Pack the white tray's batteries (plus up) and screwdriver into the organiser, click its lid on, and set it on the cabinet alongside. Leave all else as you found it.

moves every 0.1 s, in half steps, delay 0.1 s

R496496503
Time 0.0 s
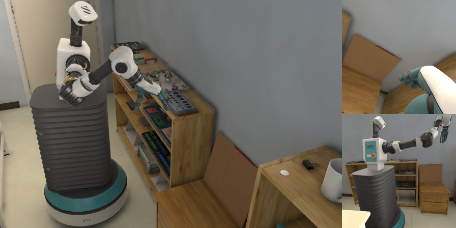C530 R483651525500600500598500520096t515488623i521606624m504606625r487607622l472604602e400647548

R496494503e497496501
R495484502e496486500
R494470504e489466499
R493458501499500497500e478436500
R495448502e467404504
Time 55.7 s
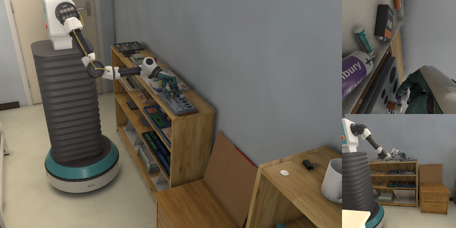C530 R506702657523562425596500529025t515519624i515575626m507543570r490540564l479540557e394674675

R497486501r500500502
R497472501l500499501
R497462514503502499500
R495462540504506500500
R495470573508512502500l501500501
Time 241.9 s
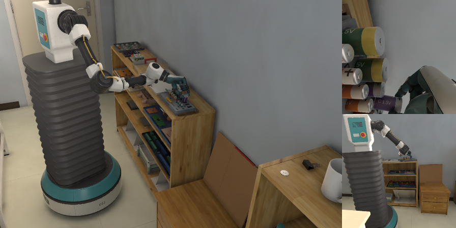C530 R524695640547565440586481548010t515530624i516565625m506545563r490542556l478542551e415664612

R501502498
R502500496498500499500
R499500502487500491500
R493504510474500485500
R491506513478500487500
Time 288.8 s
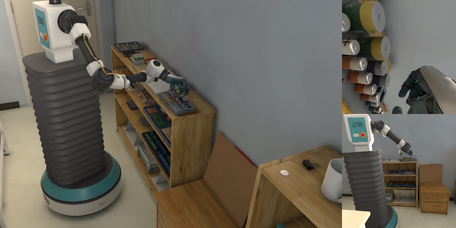C530 R520694633534566433592494540007t518531607i518563608m506543574r490541566l478539560e417659608

R496498503
hold
hold
R499498502
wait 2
Rt500499501i499501502
R499496502t501493509i498509511
Rt501481516i497525517
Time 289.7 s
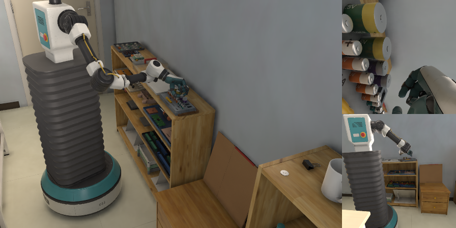C530 R520694633534566433592494540007t518531607i518564608m506543574r490541566l478539560e417659608

Rt499466516i497534514
Rt498467509i500528506
Rt498476501i501515499
Rt498488498i501507498
hold
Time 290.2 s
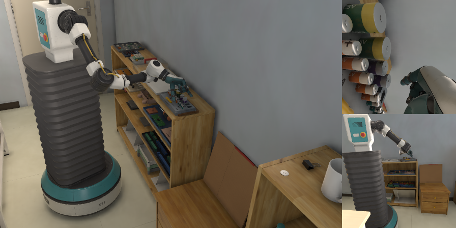C530 R520694633534566433592494540064t516493625i515602625m506544574r490541566l478539560e417659608

hold
hold
R497490514505508503500t500511501i500490501
R496482530511516505500i500488501
R494480553519530507500t500515501i500488501
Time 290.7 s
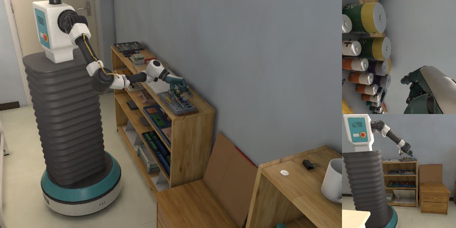C530 R519694633532567433592494538068t515490624i515602625m506544574r490541566l478539560e417660609

R492482570525540508500t500512500i500490499
R491486585532548507500t500513500i500490500
R488486590535552506500t500513500i500490500
R487490592538556504500t500512500i500488500
R485492589536556500500t500510500i500489500
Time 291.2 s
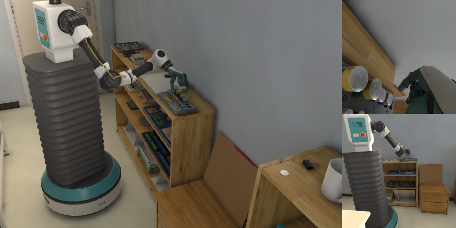C530 R517691650507582444600494505037t515511624i515582626m506544574r490541566l478539560e423672635

R484494586536556496500t500500499i500498500
R482494585536554491500t500506499i500493499m500500498r500500498l501500499
R482496585535554488500t500502500i500498500m499500500r499500500l501500500
R479498586534554486500m500500501
R479500586533556483500t500501500i500498500m500500501
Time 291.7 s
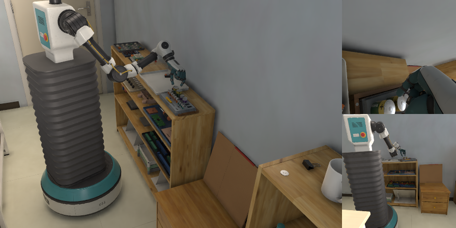C530 R513691672492596472591496458021t515521624i515571625m506543573r490541565l479539559e428673661

R478500585530556479500t500507499i501491498m500500498r500500498l500500499
R478500585528556476500t500501500i499500500m500501500r501500500l500499500
R475502586527556473500i500503500m500500501l500499500
R476504589524554470500i499505501r500500501l500500501
R474506588521554468500
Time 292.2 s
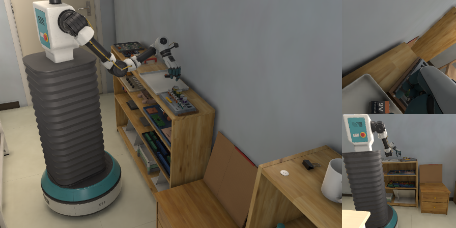C530 R509692694503600499562498421018t515524624i515570625m506544574r490540566l479539559e425672679

R473508589518554469500
R474510588514554467500
R477512582512550468500
R479514572508544470500
R485516553506534479500
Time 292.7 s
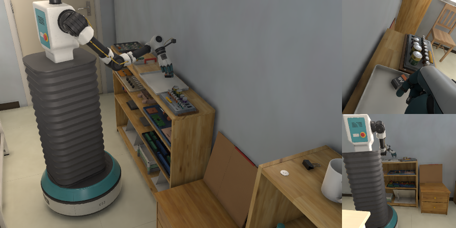C530 R505695715531595506521499402020t515522624i515572626m506543575r490540566l479539560e418668697

R489514535503522486500
R494508517502512492500
hold
hold
hold
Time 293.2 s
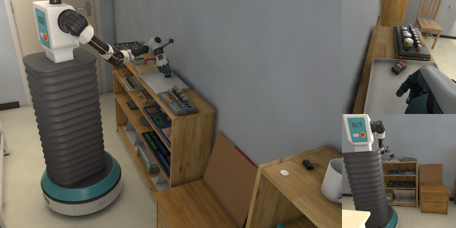C530 R503698723542591501503500400020t515522624i515572626m506543575r490540566l478539560e416664704

hold
hold
R496496498
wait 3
B501504500
B505516500
B509530500
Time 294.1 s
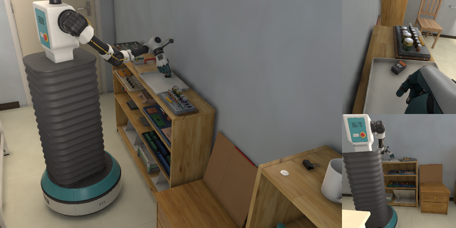C530 R503698723542591502504500400020t515522624i515572626m506543575r490540566l478539560e416665704

B512540500
B512540500
B509529500
hold
hold
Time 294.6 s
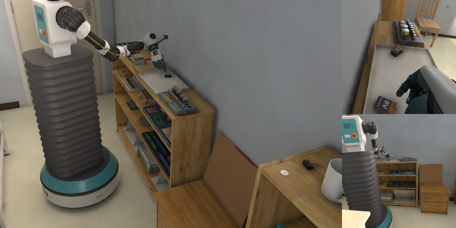C530 R494698743543591501504499400020t515522624i515572626m506543575r490540566l478539560e409664721

hold
hold
hold
hold
hold
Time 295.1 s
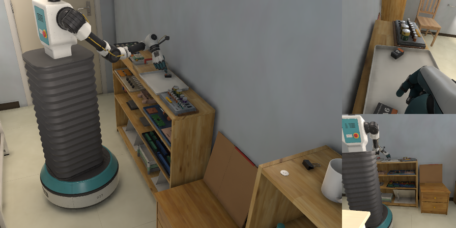C530 R496698739542591502503501400020t515522624i515572626m506543575r490540566l478539560e409665720

hold
hold
hold
hold
R498516504
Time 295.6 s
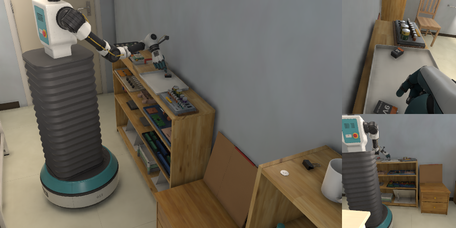C530 R496698740542591502503500400020t515522624i515572626m506543575r490540566l478539560e409665721

R500536504500502500500
R501548503
R502540501
R500524500
hold
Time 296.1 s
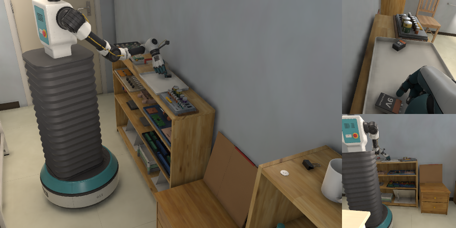C530 R496707740542591501503500400020t515522624i515572626m506543575r490540566l478539560e410664721

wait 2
R496496500
Rt500505500i500494500
hold
Ri500494500
Rt500504500i501494500
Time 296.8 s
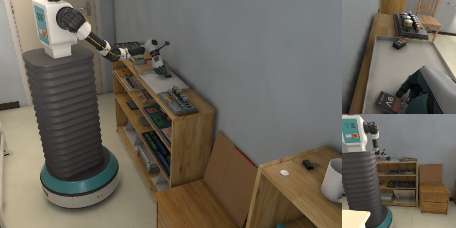C530 R496708740542591501503500400015t515526624i515568626m506543575r490540566l478539560e410664720

R497496501t500501500i500496500
Rt500505499i501493498m500500499r500500499l500500499
Rt501512497i502488496m500500497r500500497l501500497
Rt501517495i502483494
R498494499i502485495m500500497r500500497
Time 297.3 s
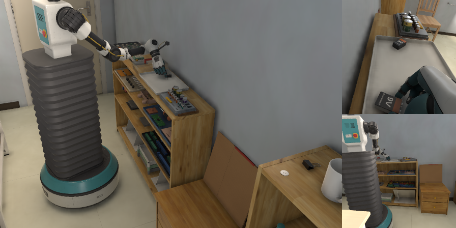C530 R496708740542591501503500400012t515527624i516564625m506543574r490540565l478539559e410664721

R499480497t501518495i502484495m500500497r500500497l501500497
R500464491499496502500m500500497
R507456472497486510500t502517495m500500497r500500497
R514458449496474518500m500500497r500500497l500500498
R523462427494464526500
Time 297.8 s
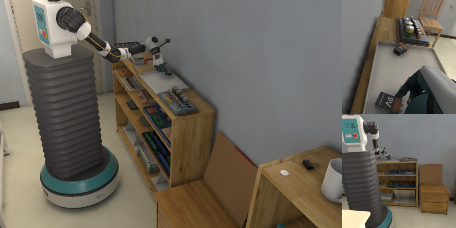C530 R497702737538592503508500400011t515528624i515564625m506544569r490540560l479539555e410665719

R528462413492456530500m500500497r500501497l500501498
R531464406486450533500
R533466403483448534500m500500497l500501499
R533466403479448532500
R532466400477446533500m500501498r499501499l500501499
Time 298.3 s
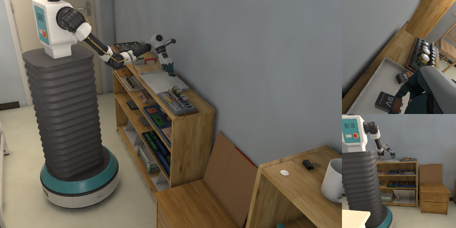C530 R504695716512599503545497411011t515528624i515564625m507544565r490541557l479540552e417670704

R532470400473446531500
R532472400470446528500
R531474402468446524500r500502499l500501499
R529476403465446521500
R527478402464446518500
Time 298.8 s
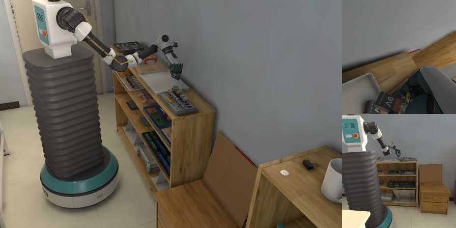C530 R512689691491597479581495441011t515528624i515564625m507545563r490543556l478542551e425668686

R526480403463446515500
R525482401462446510500
R525486401461446507500
R524490398459446502500
R522494397458446499500
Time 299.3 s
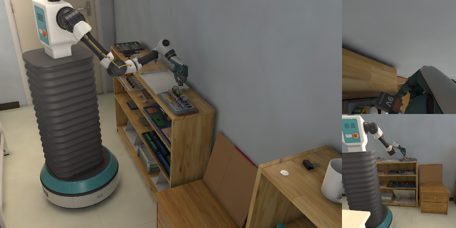C530 R519685665498585447598492484011t515528624i515564625m507545563r490543556l478542551e426667665

R522500394458446495500
R520506398462448492500
R519520404465452489500
R514532418470458489500
R509542446479472492500
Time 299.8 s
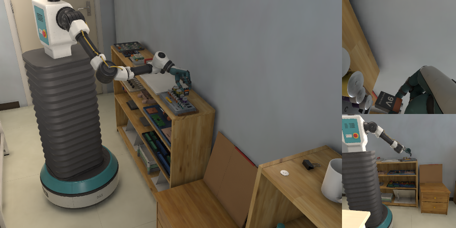C530 R525686642526565428596490526011t515528624i515564625m507545563r490543556l478542551e418660633

R504540475491486496500
R500526496
R499510502
R498500504500500500500
hold
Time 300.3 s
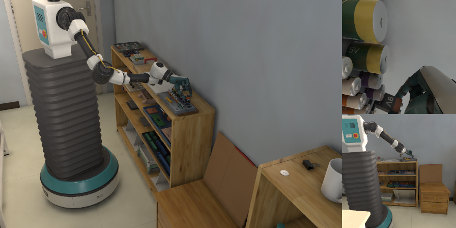C530 R527694635538557427591490539011t516528624i515564625m507545563r490543556l478542551e414658627

R497496501
R498498499500498500500
R498506499502494501500
R498512499
R498510499
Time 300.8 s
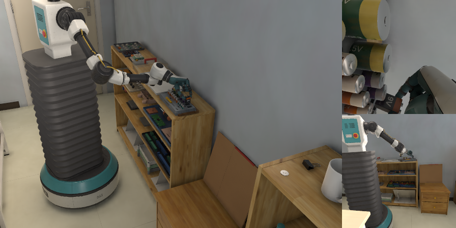C530 R527695635539558428591490541011t516528624i515564625m507545563r490543556l478542551e414657627

R498506499
R497500496
R496500498495498502500
R498500504485498504500
R499504511482498504500
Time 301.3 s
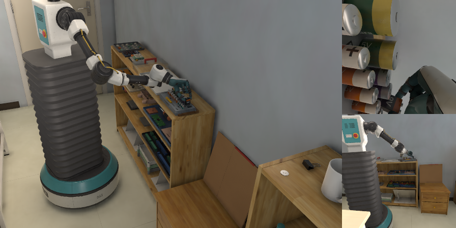C530 R526697634539557428590491542011t516528624i515564625m507545563r490543556l478542551e413658627

R499504511487498507500
R500504509496498509500
R501504507504500511500
R499508506507500508500
R498510504508500506500
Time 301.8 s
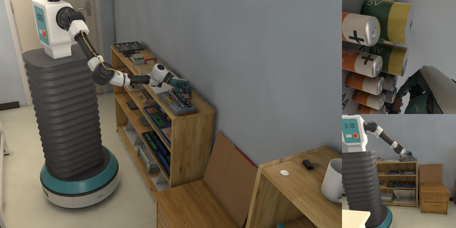C530 R527699635536555425590500543011t516528624i515564625m507545563r490543556l478542551e414661631

R497510501
R499504502504500502500
hold
hold
hold
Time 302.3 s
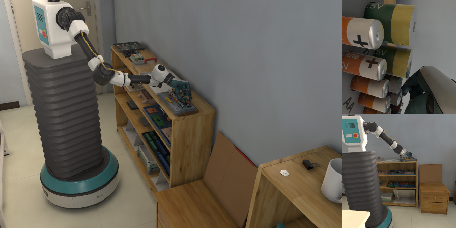C530 R527701636535558427590500543011t516528624i515564625m507545563r490543556l478542551e414661632

hold
hold
R498494504
hold
Rt500516495i503483494
R498496504
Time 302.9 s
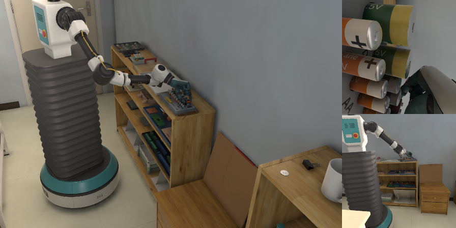C530 R527701636535558427590500543011t516528624i515564625m507545563r490543556l478542551e415661632

hold
hold
Rt500509498i501491498
Rt501500500i500501500
Rt500498500i500502500
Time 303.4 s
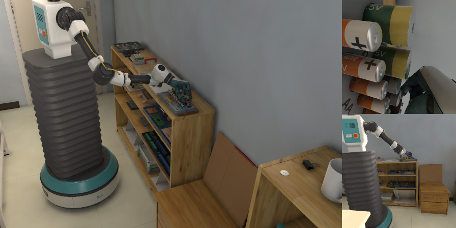C530 R527701636535558427590500543012t515528624i515564625m507545563r490543556l478542551e415661632

Rt500496500i500504500
Rt500495500i500506500m500500502r500499502l500499501
Rt500495500m500500506r500496504l501497503
Rt500498500m500498507r500499505l500499504
Rm500499507r500499503l500499503
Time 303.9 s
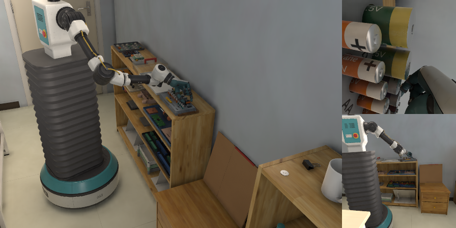C530 R527701636535559427590500544020t515522624i515571626m507545565r490542558l478541552e415661632

R499486502m500500505r500501505l501499506
R499470502m500500504
R495458515504506502500
R488456537511514505500r500500502
R483458570519528507500
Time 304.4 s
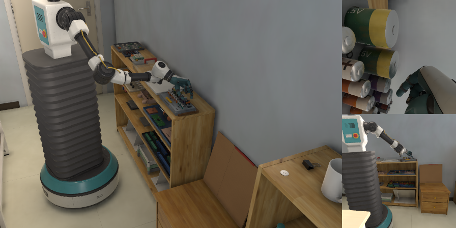C530 R526696637533560427591500541021t515522624i515572626m507543574r490541564l479539559e415660630

R477468600527540509500r500499501
R472476623536550509500r500499501
R469482628538552508500
R468488627538552504500
R468496622538552501500
